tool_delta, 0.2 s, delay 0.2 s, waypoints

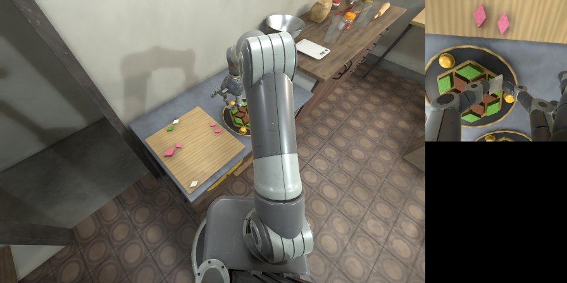R 99 676 673, -2 100 1, -68 -2 73, 21, tips 0 -24 176, 30 112 166, 0 21 178, -30 113 166. Camera 784, 0 84 54, 100 0 0

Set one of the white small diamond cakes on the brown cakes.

R456451524500500501485t500502499i500500500m500497499r500500500
